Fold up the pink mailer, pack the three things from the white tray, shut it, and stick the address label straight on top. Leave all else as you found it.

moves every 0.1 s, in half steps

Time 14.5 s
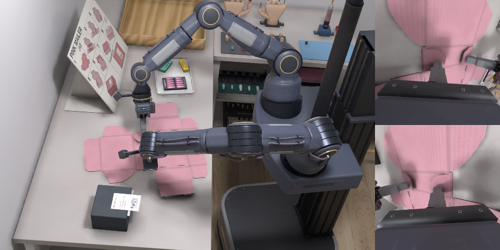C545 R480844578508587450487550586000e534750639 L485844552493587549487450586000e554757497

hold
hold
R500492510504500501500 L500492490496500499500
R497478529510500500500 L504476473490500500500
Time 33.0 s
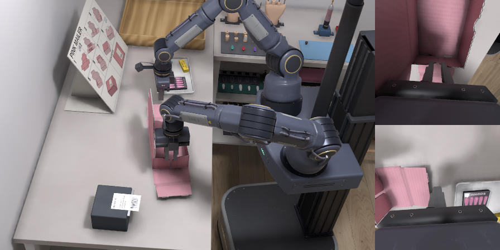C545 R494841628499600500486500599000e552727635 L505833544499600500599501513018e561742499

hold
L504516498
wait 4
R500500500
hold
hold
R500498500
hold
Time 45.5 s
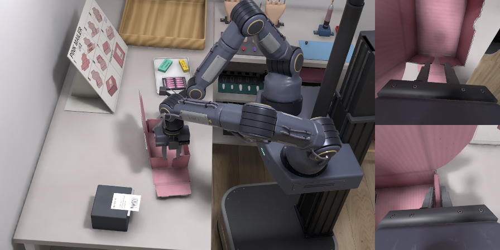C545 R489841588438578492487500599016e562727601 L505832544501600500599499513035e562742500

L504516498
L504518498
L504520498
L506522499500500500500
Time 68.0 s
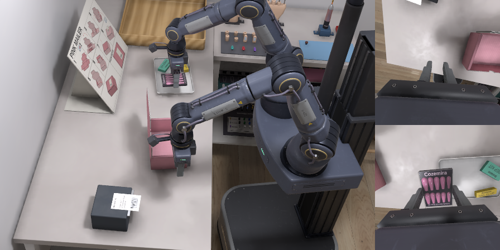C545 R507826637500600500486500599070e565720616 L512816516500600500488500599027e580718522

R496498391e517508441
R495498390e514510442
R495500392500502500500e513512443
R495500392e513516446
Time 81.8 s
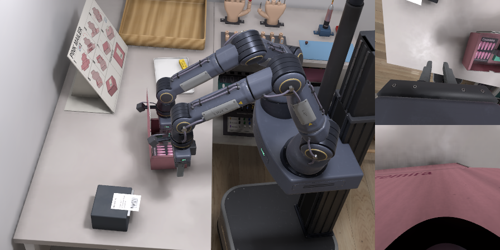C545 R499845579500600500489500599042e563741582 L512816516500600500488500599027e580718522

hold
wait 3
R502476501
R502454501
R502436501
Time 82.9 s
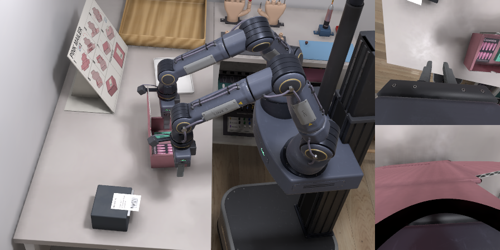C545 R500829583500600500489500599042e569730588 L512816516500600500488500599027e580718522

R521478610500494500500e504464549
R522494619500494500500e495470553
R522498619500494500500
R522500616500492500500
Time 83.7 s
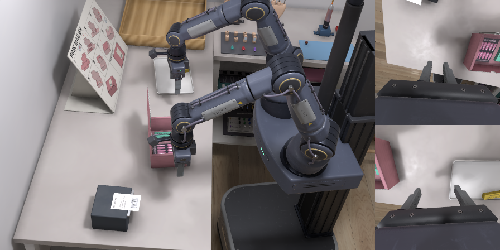C545 R507825629500600500480500598081e568719613 L512816516500600500488500599027e580718522

R522500619500492500500
R522498616500494500500
R523498617500494500500
R523498614503494500500e487504554
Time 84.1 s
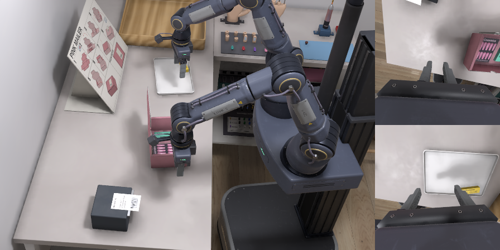C545 R512825657500600499474501597081e566717628 L512816517500600500488500599027e580718522

R522500616503492500500e484508554
R521504610500494500500e483512553
R519508600500496500500
R516516575
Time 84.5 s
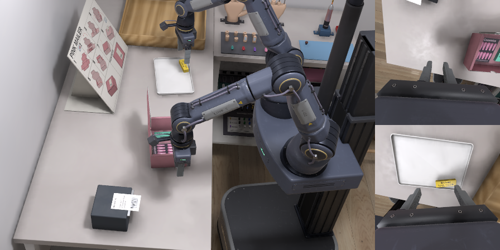C545 R516826680500600499470501595081e563719639 L512816517500600500488500599027e580718522

R509520543502498501500
R505514519
hold
hold
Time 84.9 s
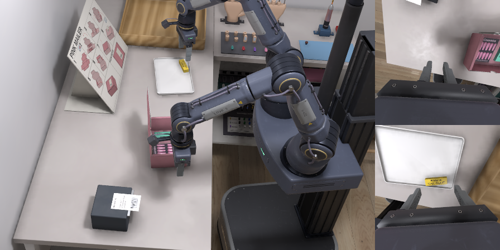C545 R517829686500600500469500595081e561721643 L512816517500600500488500599027e580718522

hold
hold
hold
R501498496
hold
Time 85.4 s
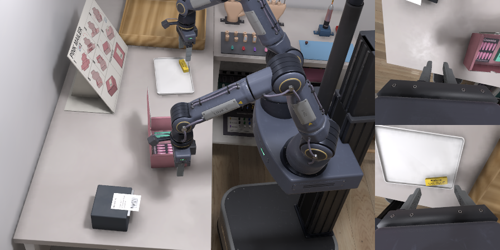C545 R517829685500600500469500595081e561721642 L512816517500600500488500599027e580718522

hold
hold
R503532500500502500504
R504564498500502500497
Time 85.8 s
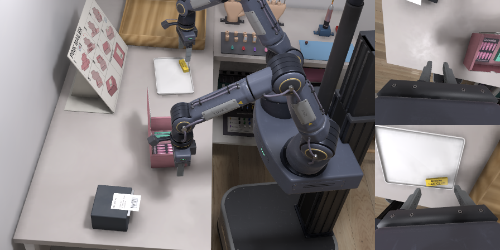C545 R517829685500600500470500595081e560722642 L512816517500600500488500599027e580718522

R504568498
R504552498500500500497
R503532500
R501520498500500500497
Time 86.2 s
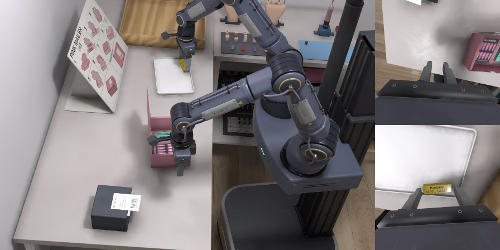C545 R517843685500600500470500595078e554727645 L512816517500600500488500599027e580718522

hold
R501502498
R503498500499500502497
hold
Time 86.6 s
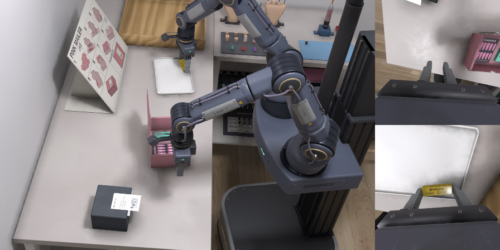C545 R517844685500600500470500595073e553728645 L512816517500600500488500599027e580718522

hold
R501498498
hold
hold
R501498498500500500497
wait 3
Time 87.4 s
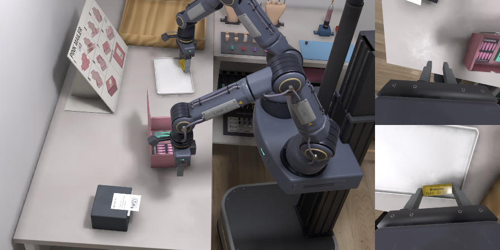C545 R517844685500600499470500595071e553728645 L512816517500600500488500599027e580718522

R502498501502500501497
hold
R503494500
R501474498
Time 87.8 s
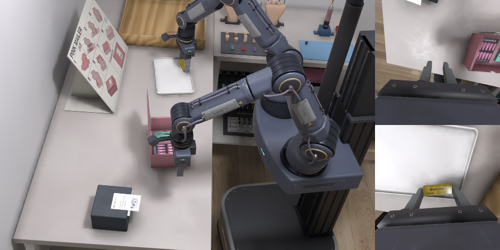C545 R517844685499600500470500595069e553727645 L512816517500600500488500599027e580718522

R501448496e521478481
R499424479
R497414456500502500500
R494432428500504500500
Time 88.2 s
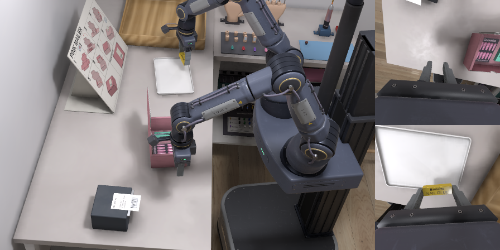C545 R517832682499600500470500596069e561721640 L512816517500600500488500599027e580718522

R492456406500506497500
R491482394500506497500e519488438
R489492387500506500500e515494435
R490498386500506500500e514496436
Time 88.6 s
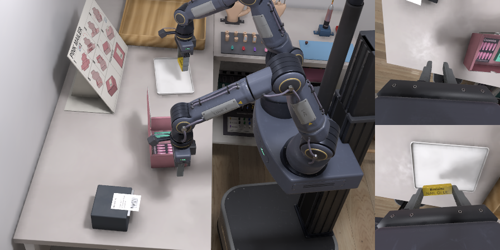C545 R515825663500600500474500597069e567717628 L512816517500600500488500599027e580718522

R489498390500506500500e511500439
R489498390500506500500e509504438
R489498390e511506439
R489498390499504502500e510510441
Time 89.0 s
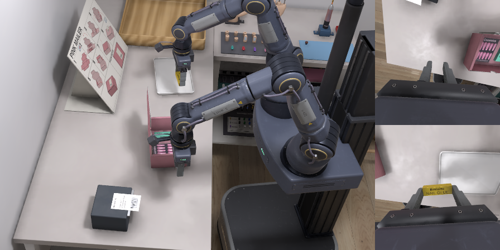C545 R512824637500600501479499598069e570717615 L512816516500600500488500599027e580718522

R489500390497506500500e511514439
R491500392497506500500e510516441
R491500392500506500500
R487498389500506500500
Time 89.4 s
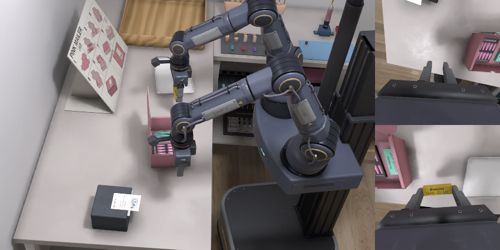C545 R510824614500600500483500599069e573720602 L512816516500600500488500599027e580718522

R489498390500506500500
R489498390499506502500
R489500390499506502500e507530444
R489500390498506499500e503534446
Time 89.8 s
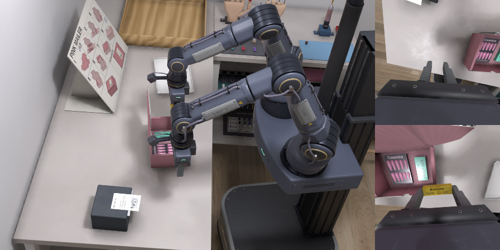C545 R507824592500600501487499599069e575725591 L512816516500600500488500599027e580718522

R489498390498504499500e501536449
R489498400e500534456
R491498410499502502500 L502498501
R495500431
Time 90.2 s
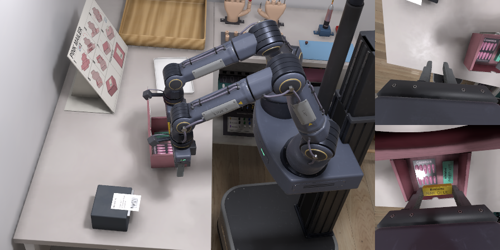C545 R505824573500600501489499599069e575732582 L512816516500600500488500599027e580718522

R496498451
R498498477
hold
hold
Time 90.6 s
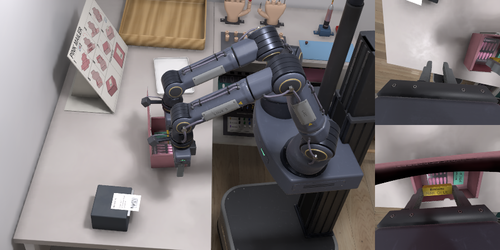C545 R504824563500600500490500600069e575735579 L512816516500600500488500599027e580718522

hold
hold
R502498504
R501498506
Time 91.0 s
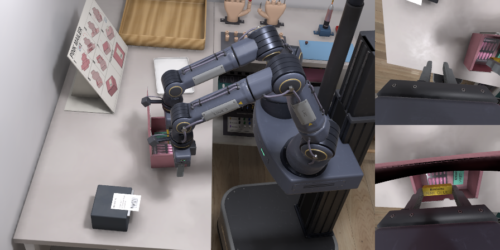C545 R504824564500600500490500600069e575734579 L512816516500600500488500599027e580718522

hold
hold
hold
R497524500
R494548501
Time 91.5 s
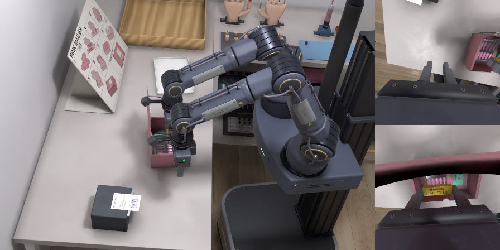C545 R504826564500600500490500599069e574735579 L512816516500600500488500599027e580718522

R493564502
R499562502
R502548501
R503528500500500500509e493518489
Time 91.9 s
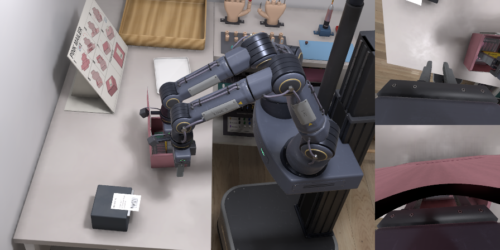C545 R503838564500600500490500600069e570740577 L512816516500600500488500599027e580718522

R502512501e496512492
R502506501
hold
hold
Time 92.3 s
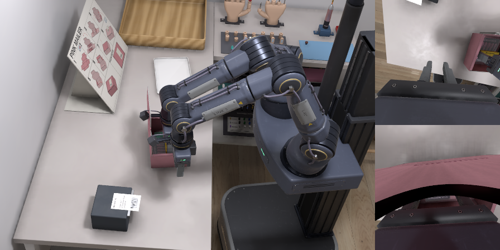C545 R503840564500600500490500600078e570742576 L512816516500600500488500599027e580718522

hold
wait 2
R502478501
R502456504
R506442508499498502500
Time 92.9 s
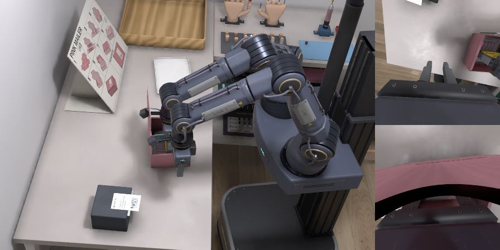C545 R503836564500600500490500600078e571740577 L512816516500600500488500599027e580718522

R511444514499494502500
R510454516496484505500
R509464515493472505460 L502496504500502500514
R509472518492464506460e510466532 L497484516500514500500
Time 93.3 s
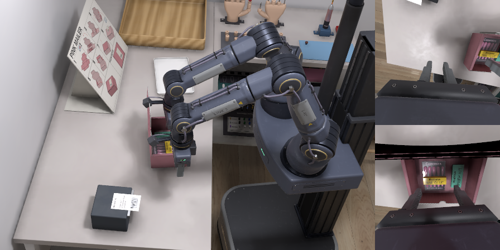C545 R505827567498600497479502598078e575732582 L512816516500600500488500599027e580718522

R507476523491462508460e508466538 L495470532499528502500
R505480525491462508500e504468542 L491462542499536502500
R506482528491462508460e498470547 L491462542500538500500
R504486529491462508467 L490462544500540500500
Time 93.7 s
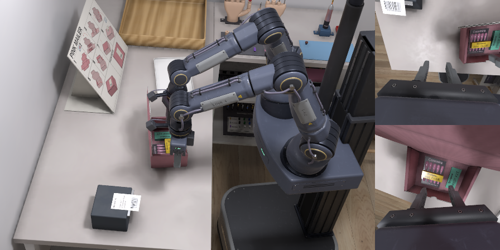C545 R506823571494599491457506590053e576725591 L510810522500600500508500600041e581717523

R505488532491462508500 L493460543500540500500
R505490532492464506500 L493460543500540500500
R504490529492464506500 L491460542500540500500
R504492529491462508500 L490462544500540500500
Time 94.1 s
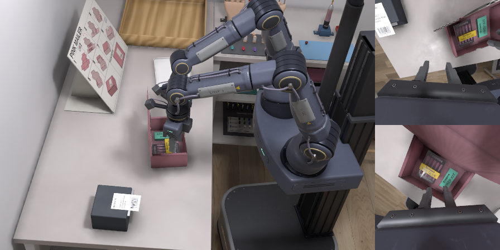C545 R506821577493598482432508572027e574720602 L508801532500600500539500592041e582717524

R505492532491462508500 L492460545500540500500
R505492532491462508500 L493460543500540500500
R505494532491462508500 L491460542500540500500
R507496532492464506500e488494547 L491462542500538500500
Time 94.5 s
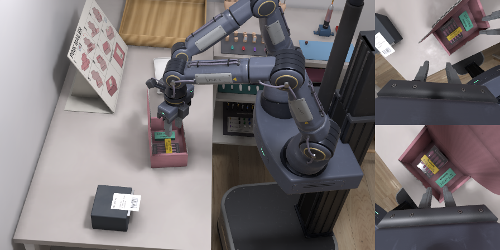C545 R507819583493596474416508553027e572716614 L506794540500600500561500579041e581717526

R507496532492462506500e489496545 L490462544500540500500
R510498529489462507500e489498545 L487466544500538500500
R513502529489464507500 L483468543500538500500
R518508522491464508500 L477472543500540500500
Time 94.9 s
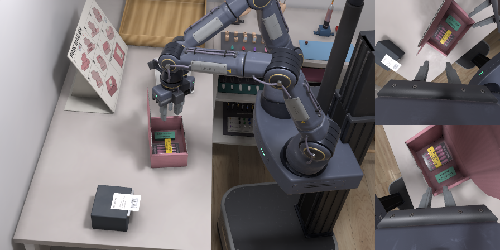C545 R508819590497594465404506526027e570716624 L502786550500600500582500557041e578719529

R521514515491462508500 L475476544500540500500
R522520502491462508500 L467486543500540500500
R522522489492464506500 L463492539500540500500
R522524482495470506500 L460500537500540500500
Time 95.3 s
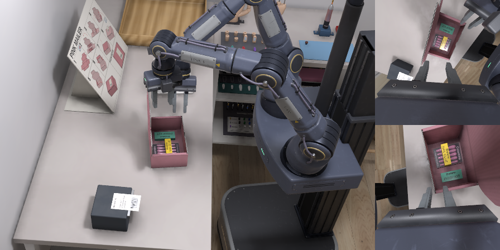C545 R512823591502591459400502499027e567717630 L495783559501600500595499530041e570724534

R521522484496480505500 L458504533502536501500
R516516490 L459506534502528501500
L464504528500516503500
L480502518499506502500
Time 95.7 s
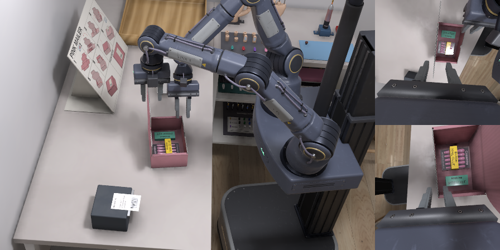C545 R515827589504591458401500490027e565718630 L487784565500600500599500511041e561733540

L495500506
hold
hold
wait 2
R503498497
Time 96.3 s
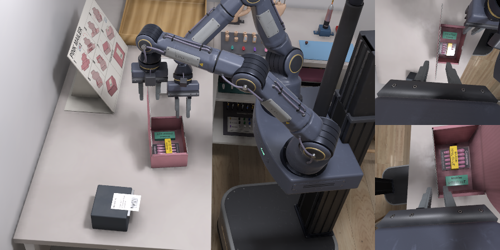C545 R515827589504591458400500490027e565718630 L486784566500600500599500511041e560734541

L501496498
hold
hold
hold
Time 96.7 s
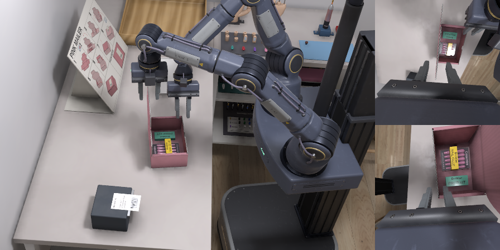C545 R515827588504591458400500490027e566718630 L486784566500600500599500511041e560734541

R501526486500498500500 L505530497501500498500
R502548473500498500474 L507558495501500498460
R502550473 L504558493
R501528486 L503534497
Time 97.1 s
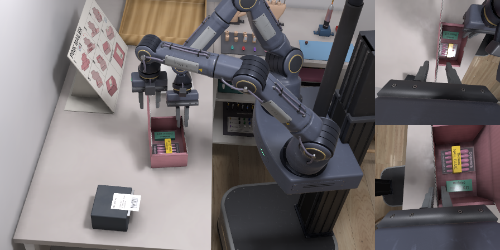C545 R515834584505591458401500489017e560721627 L486793565501600500599499511041e560734539

R502512494 L503512500500500500500
hold
hold
L503500500500500503500
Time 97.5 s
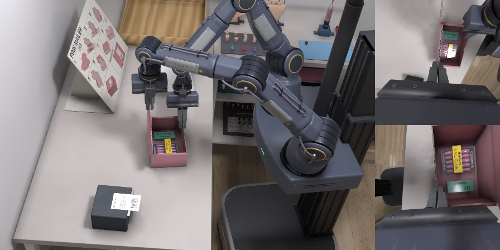C545 R515835584504591458401500489003e559722627 L486794565501600500599499511003e560734539

R501504498 L506500499497500516500
R501506498 L507500501496500530500
L508502499497500539500
L507502501496500540500
